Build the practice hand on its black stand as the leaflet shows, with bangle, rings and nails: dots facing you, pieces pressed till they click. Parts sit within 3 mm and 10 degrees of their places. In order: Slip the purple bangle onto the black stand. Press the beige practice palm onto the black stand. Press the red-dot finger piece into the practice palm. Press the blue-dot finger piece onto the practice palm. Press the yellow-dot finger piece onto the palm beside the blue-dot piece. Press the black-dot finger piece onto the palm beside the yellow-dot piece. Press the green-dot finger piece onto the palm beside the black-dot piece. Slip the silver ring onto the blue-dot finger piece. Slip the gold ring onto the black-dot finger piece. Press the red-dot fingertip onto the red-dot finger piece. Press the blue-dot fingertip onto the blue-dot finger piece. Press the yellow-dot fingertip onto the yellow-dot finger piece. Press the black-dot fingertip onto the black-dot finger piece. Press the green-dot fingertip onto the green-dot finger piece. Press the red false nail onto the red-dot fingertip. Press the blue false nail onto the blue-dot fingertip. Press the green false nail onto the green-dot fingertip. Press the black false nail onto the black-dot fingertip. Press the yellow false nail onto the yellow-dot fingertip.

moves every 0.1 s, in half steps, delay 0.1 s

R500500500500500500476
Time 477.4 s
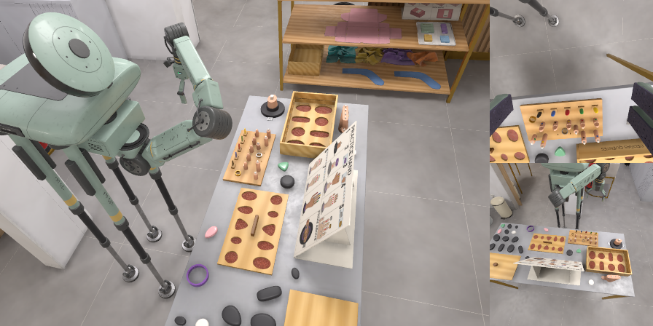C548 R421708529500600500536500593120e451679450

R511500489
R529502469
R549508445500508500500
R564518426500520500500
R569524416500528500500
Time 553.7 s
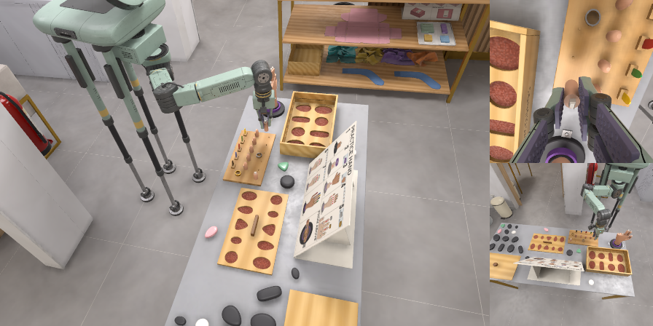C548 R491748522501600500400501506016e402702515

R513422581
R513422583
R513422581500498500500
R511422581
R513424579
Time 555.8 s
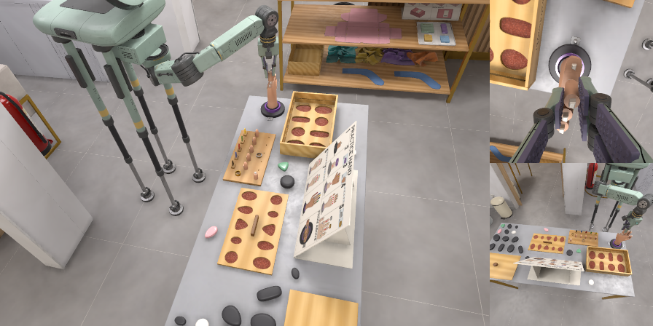C548 R499722573500600500400500503016e422685533

R504502499500502502500
R500506500
R500510500
R500516500
R500518500
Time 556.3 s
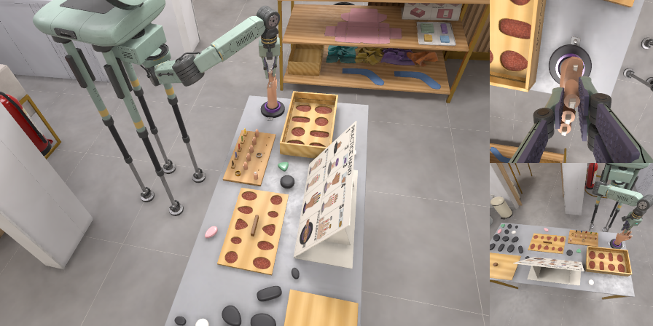C548 R500723573499600500400499504016e422686533

R500520500
R500520500
R500520500
R500522500
R502518498
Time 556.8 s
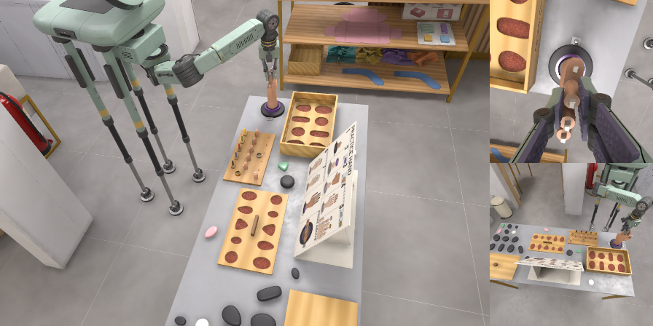C548 R499726573500600500400500504016e422687532

R502512498
R502504498
R500500498
R500496498
R500494498
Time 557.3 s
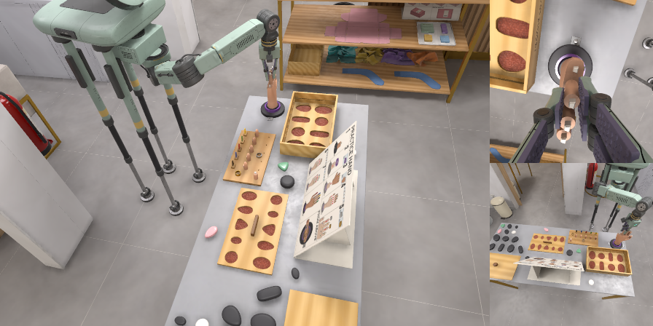C548 R500726573500600500400500504016e422687532

hold
hold
R500500500
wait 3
R500500500500500500510
R500500500500500500508
hold
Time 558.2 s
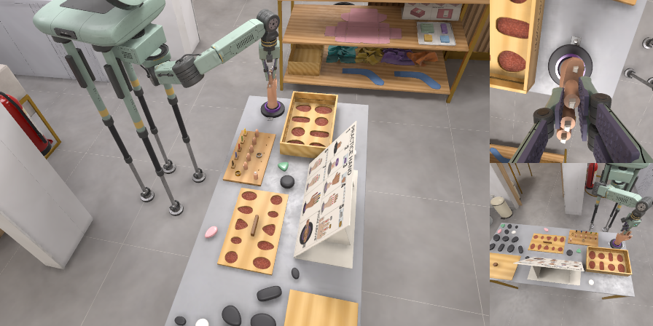C548 R500726573500600500400500505016e422687532

hold
R500490500
R500468500
R499448496
R498440488
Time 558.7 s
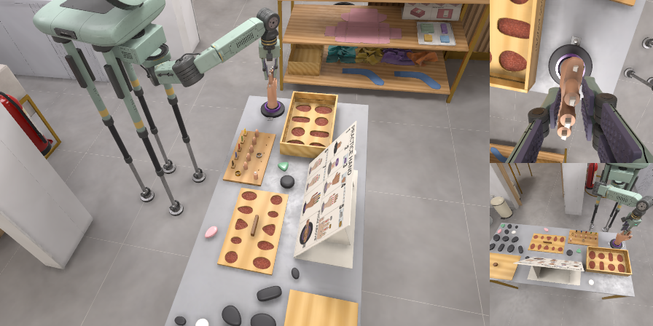C548 R500724573500600500400500504024e422685533

R496450476500502500506
R492470459500506500500
R486496437500512500500
R482520416500522500500
R480536404500528500500
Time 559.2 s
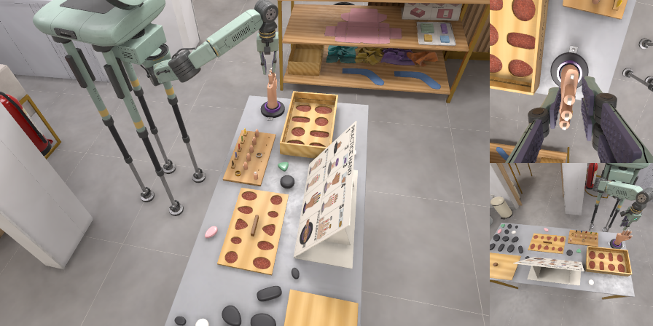C548 R498713565500600500400500509024e418682533

R481544398500532500500
R480544394500534500500
R478544394500536500500e459526465
R479542398500536500500
R479542398498538500500
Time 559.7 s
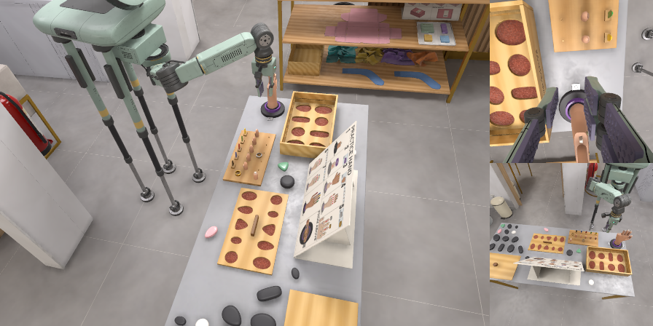C548 R493724538500600501407500537030e407687523

R479542398498538500500
R479542400500536500500
R479544398500538500500
R479542398498538500500
R479542398498536498500
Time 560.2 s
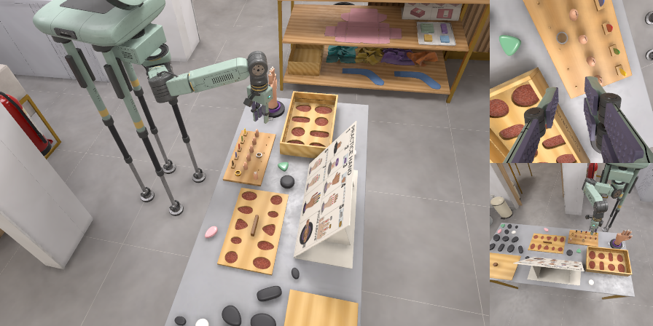C548 R488734514500600501422499563030e399692518

R481542398498534498500
R479542396498532500500
R478544394500532500500
R479546400500526500500
R484552413498518500500
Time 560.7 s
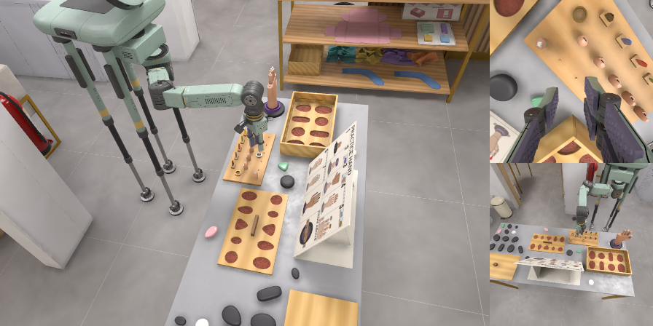C548 R482746485500600501448499585030e398699515

R490554437498510500500
R495552462
R499538482498500498500
R499520494
hold
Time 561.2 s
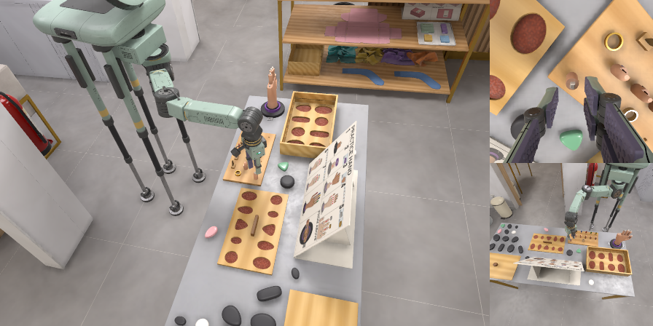C548 R479759470500600501456499590030e400706513

hold
R498518502500496500500
R495534505500492500500
R495544505
R498538502
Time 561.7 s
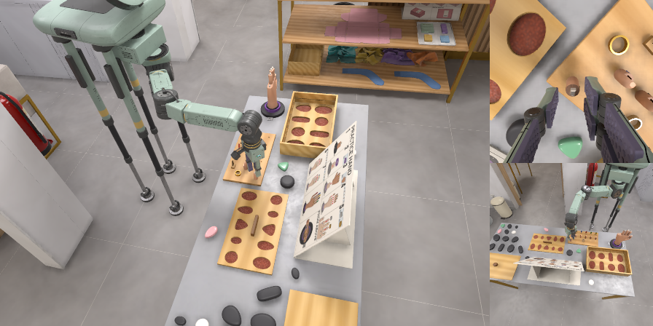C548 R478763470500600500454500589030e398708512

R500522500
hold
R500500500
R500500500500498500470
hold
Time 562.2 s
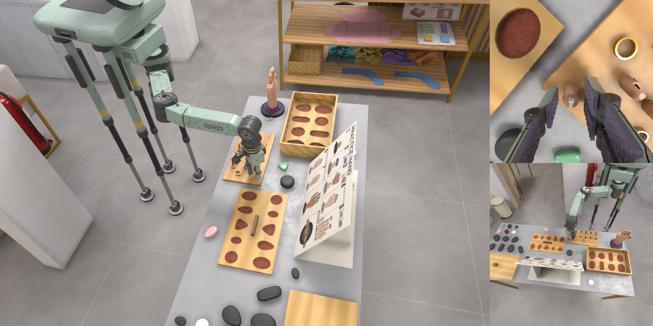C548 R478768471500600500453500588030e397710512

R500500500500500500500
hold
hold
hold
hold
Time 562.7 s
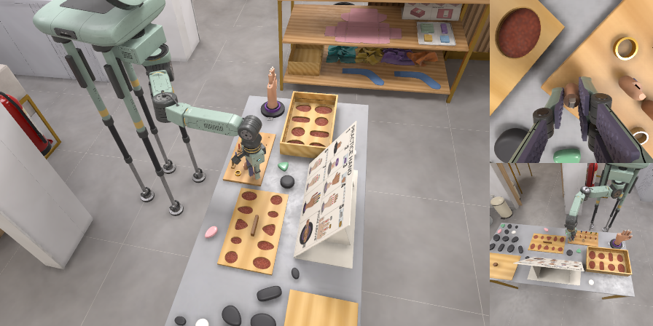C548 R478768471500600500452500588016e397710512

hold
hold
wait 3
R500478500
R501454504
R503436518
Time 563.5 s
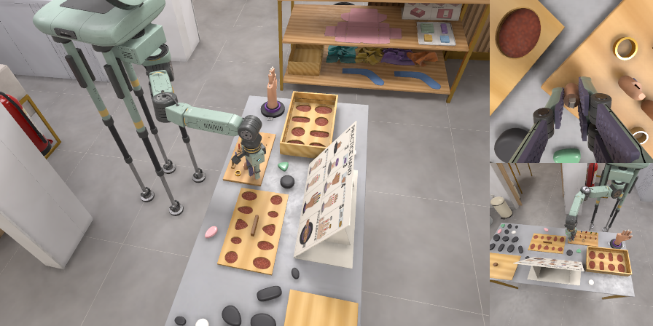C548 R478767471500600500452500588016e398710512

R507434535500496500500
R511442557500488500500
R517446578500480500500e491476504
R519452592500474502500e495476507
R520452598502470502500e499476508
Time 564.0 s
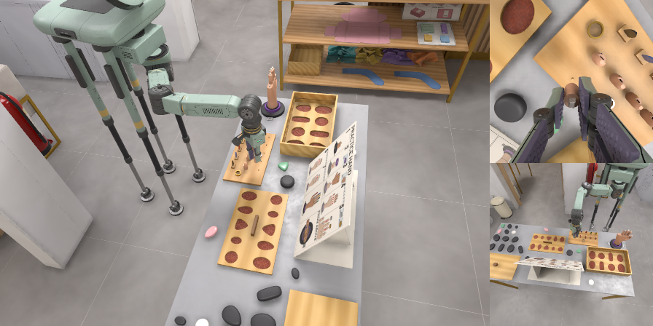C548 R480751482501600499446501584016e396702513

R518452596502468502500
R518450596502466500500
R520452596500464500500
R520452598500464500500
R520454596502464502500
